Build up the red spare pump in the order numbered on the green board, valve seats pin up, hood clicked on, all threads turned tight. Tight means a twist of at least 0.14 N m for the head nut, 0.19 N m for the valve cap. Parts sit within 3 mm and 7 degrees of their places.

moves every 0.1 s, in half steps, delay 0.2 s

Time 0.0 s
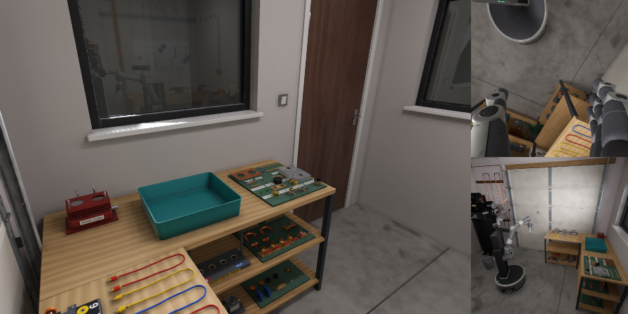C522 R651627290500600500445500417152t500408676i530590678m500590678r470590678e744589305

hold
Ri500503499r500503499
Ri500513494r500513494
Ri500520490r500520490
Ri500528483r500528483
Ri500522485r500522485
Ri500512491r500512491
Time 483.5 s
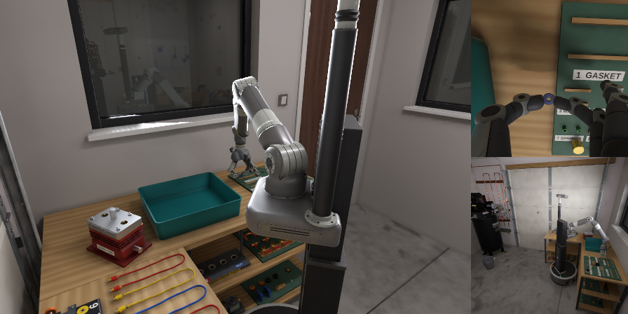C522 R504671607500600501584499553015t500479658i530601673m500517660r470602673e510537532

R438448427
R435458424
R434468420
R433476418
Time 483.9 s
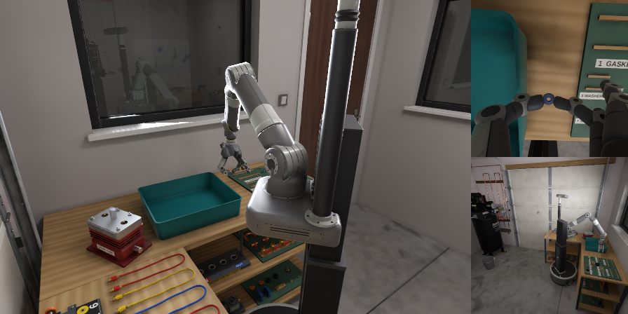C522 R492661593500600501585500553015t500479658i530601673m500517660r470602673e505527521

R433482418
R430486418
R430488418
R431490417e484480452
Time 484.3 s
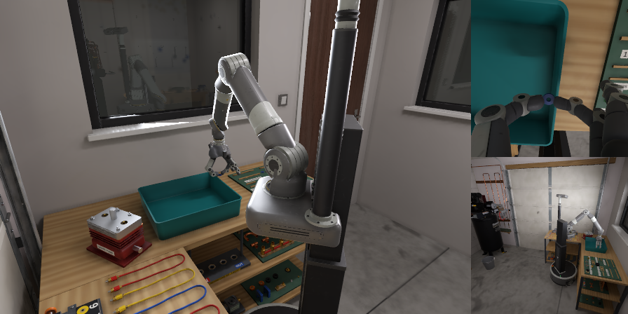C522 R477656574500600501585499553015t500479658i530601673m500517660r470602673e499519508

R431492417
R431494417
R431494417
R431496417
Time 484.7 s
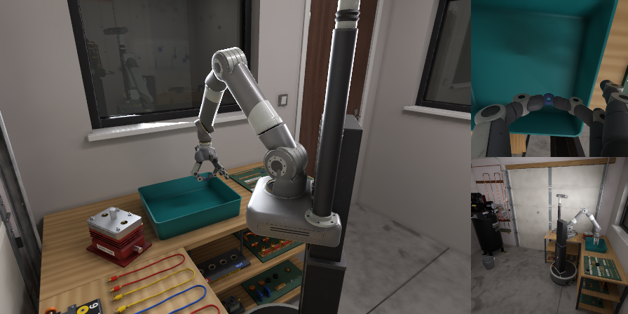C522 R462654555500600501585500553015t500479658i530601673m500517660r470602673e495514496

R433496418
R430494418
R430494418
R431494417
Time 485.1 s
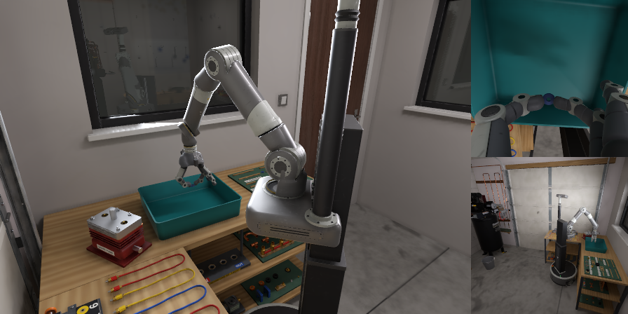C522 R447653537500600501585499553015t500479658i530601673m500517660r470601673e490512485

R431494417
R431494417
R431494417
R431494417e482508465
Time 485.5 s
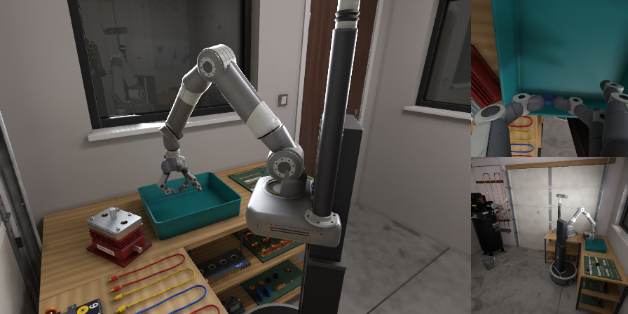C522 R431652518500600500585499553015t500479658i530601673m500517660r470601673e486513474

R430496418
R431496417
R431494417
R431494417
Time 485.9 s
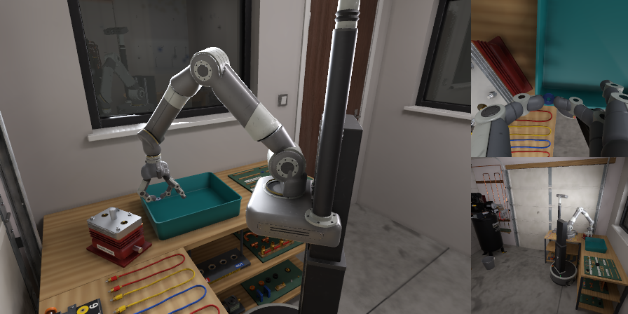C522 R416651499501600500585499553015t500479658i530601673m500517660r470601673e481515465

R433494418
R436496425
R443496433
R456496448
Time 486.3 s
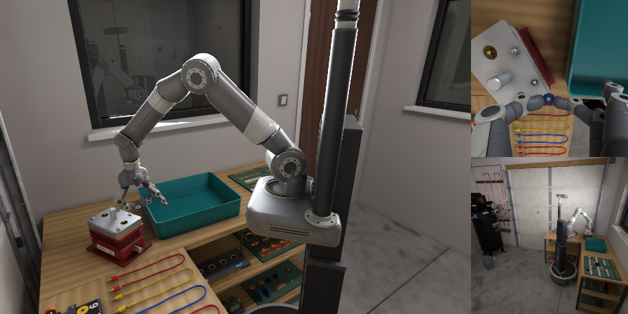C522 R401649480501600500585499553015t500479658i530601673m500517660r470601673e475519455

R470496463
R486498481
R496500496499500501500
hold
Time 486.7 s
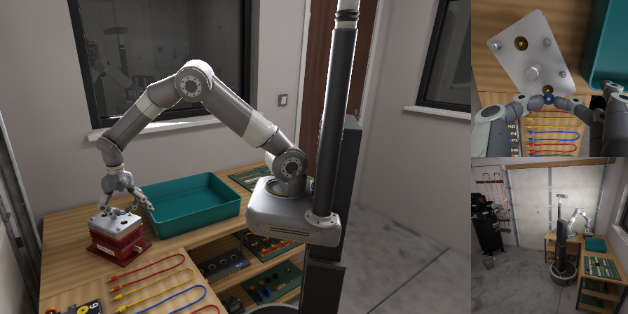C522 R392648469500600501585499553015t500479658i530601673m500517660r470601673e471524450

R501500501
hold
hold
hold
hold
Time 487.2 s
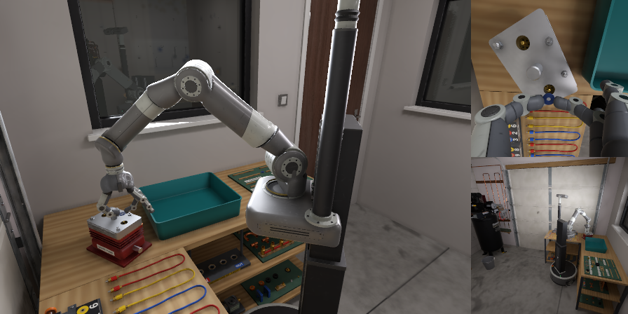C522 R392648469500600500585500553015t500479658i530601673m500517660r470601673e471524450

R503500500
hold
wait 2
R499520501
R499538501
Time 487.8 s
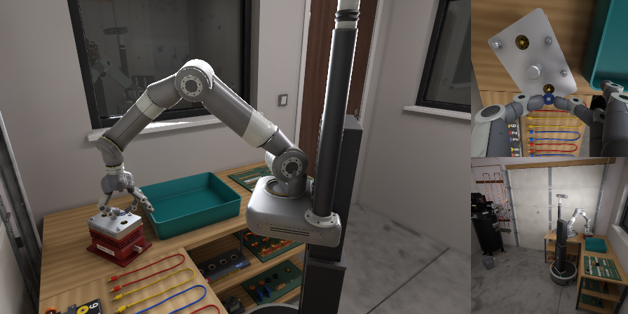C522 R392649469500600500585500553015t500479658i530601673m500517660r470601673e471524450

R499538501
R500526500
R501518499
R500512500
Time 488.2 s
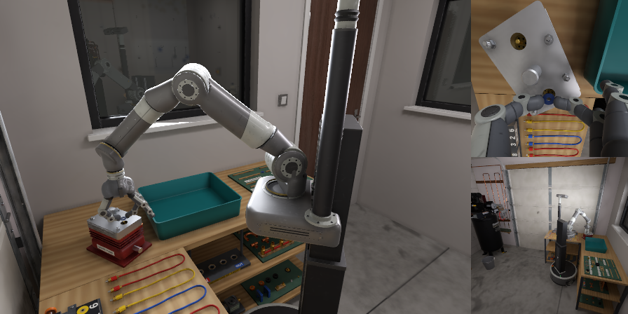C522 R392655469500600500585500553015t500479658i530601673m500517660r470601673e469527450

R500506500
R500502500
hold
hold
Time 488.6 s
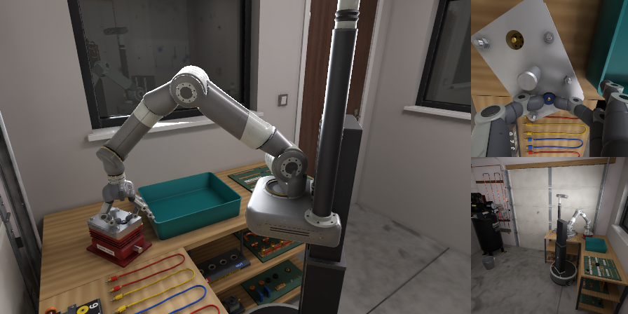C522 R392658469500600500585500553015t500479658i530601673m500517660r470601673e468528450

Rt500502499m500498500
Rt500501500m500499500
Rt500498500m500502500
Rt500496500m500503499
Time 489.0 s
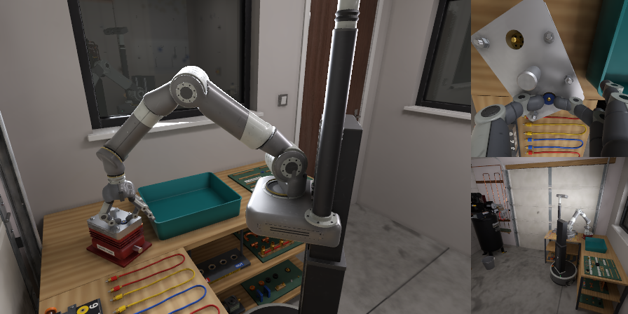C522 R392658469500600500585500553015t500479658i530601673m500517660r470601673e468528450

Ri500503498m500504500r500503498
Rt500498500i500513492r500513492
Ri500516489m500502500r500516489
Rt500501500i500516489r500516489
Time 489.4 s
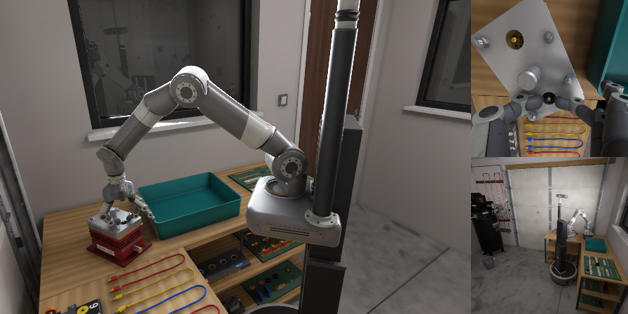C522 R392658469500600500585500553021t500476658i530603673m500520660r470603673e468528450

R500482500i500512491r500511491
R500450500i500508494r500507494
R500426500r500504496
R503422500
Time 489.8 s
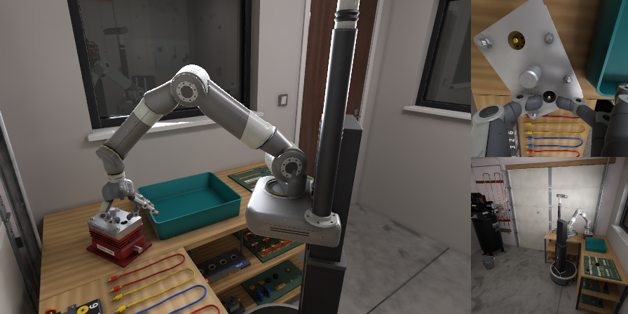C522 R392655469500600500585500553022t500476658i530622659m500521660r470621660e468527450

R500432500i500501499e527472506
R499448499
R499468501r500501500
R500488500
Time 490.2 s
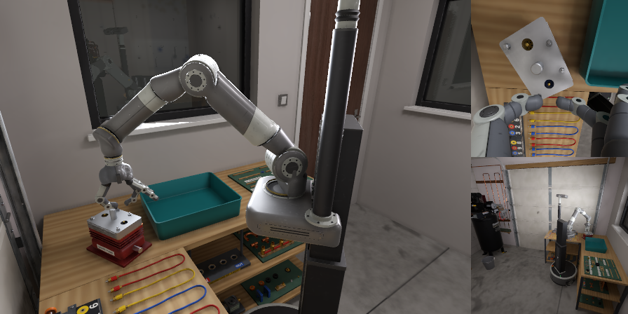C522 R392639469499600500585500553022t500476658i530624658m500521660r470624657e475520450

Ri500502498
R500500500
hold
B498500497
B491500486
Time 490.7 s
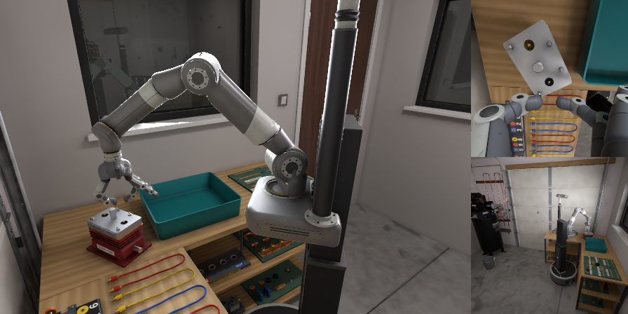C522 R392636469500600500585500553022t500476658i530623659m500521660r470625657e476519450

B482500470
R504498504 B474501454
B467502441
R501500504 B462502434
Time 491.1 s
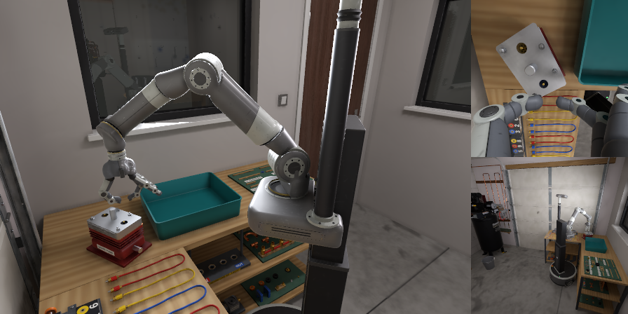C522 R396636475500600500587500550022t500476658i530623659m500521660r470625657e480519452

B460503432
B460503431
B462503436
B466502444
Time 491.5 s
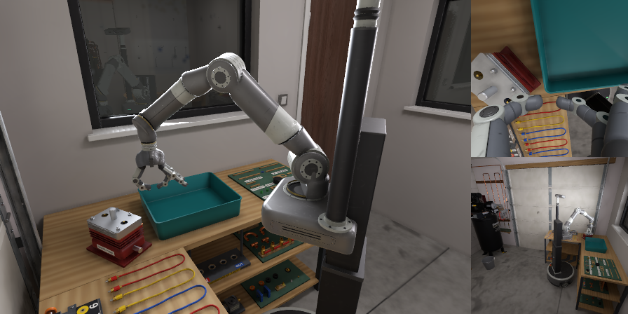C522 R419636501500600500595500532022t500476658i530623659m500521660r470625657e496519462

B473502455
B481501468
R497500500 B490501484
B498501493
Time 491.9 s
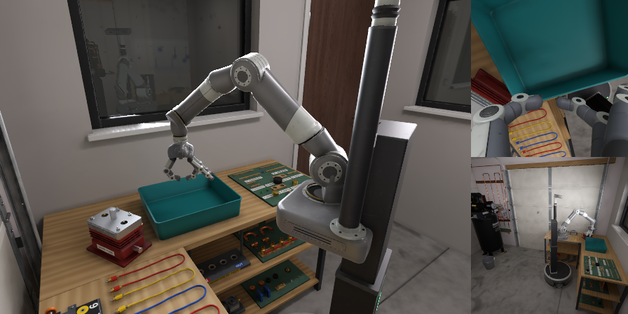C522 R444636520500600500599500515022t500476658i530623659m500521660r470625657e513519468

R497500497 B503501490
R497502500 B506501479
R501502504 B509500466
B511500456
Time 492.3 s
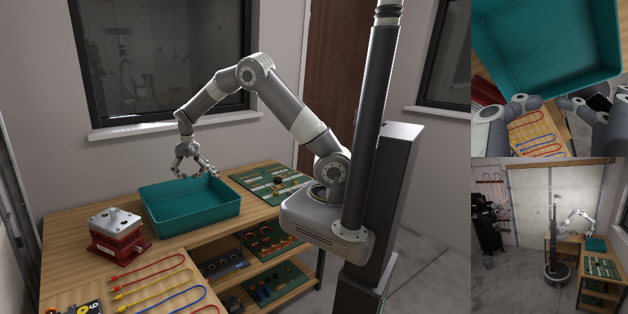C522 R449636523500600500599500511022t500476658i530623659m500521660r470625657e516519469

R503500503 B514500448
B516500440
B517500432
B519499426
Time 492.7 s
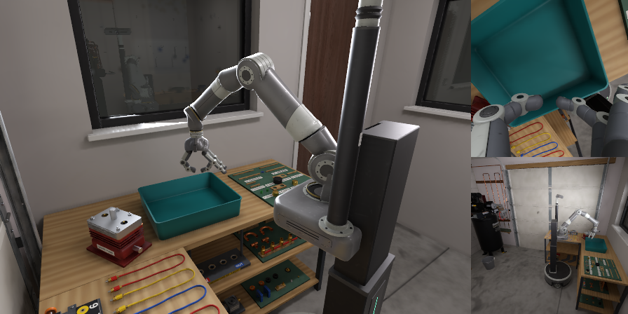C522 R458636544500600500600500498022t500476658i530623659m500521660r470625657e517519482

R501500501 B520499423
B520499422
B520499421
R503498500 B520499422
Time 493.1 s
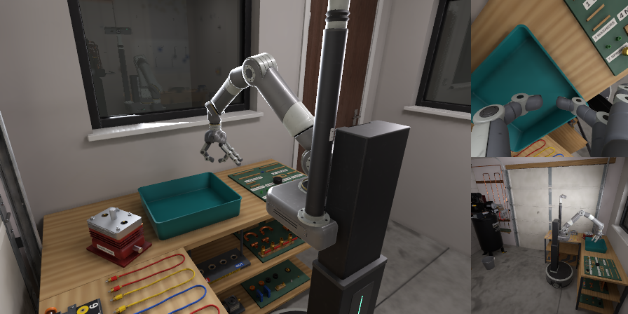C522 R478636576500600500597500477022t500476658i530623659m500521660r470625657e523519502

B519499426
B518499430
R499500499 B517499437
B514499446
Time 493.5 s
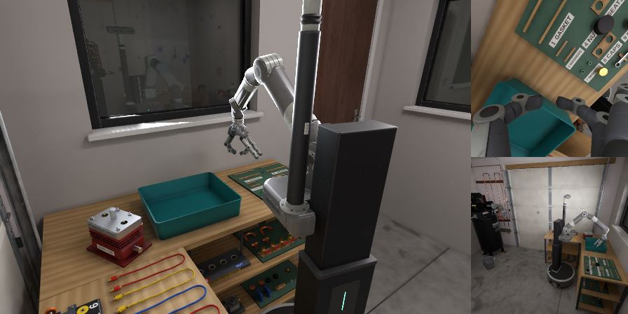C522 R508636605500600500589500455022t500476658i530623659m500521660r470625657e534519522

B512500455
R497498497 B509500466
B506500477
B503500488
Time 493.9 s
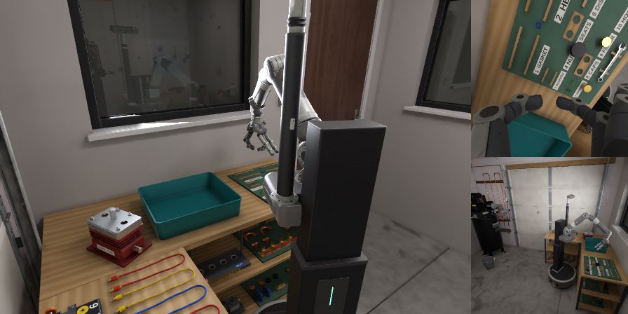C522 R532636621500600500581500441022t500476658i530623659m500521660r470625657e545519535

R497498497
hold
hold
hold
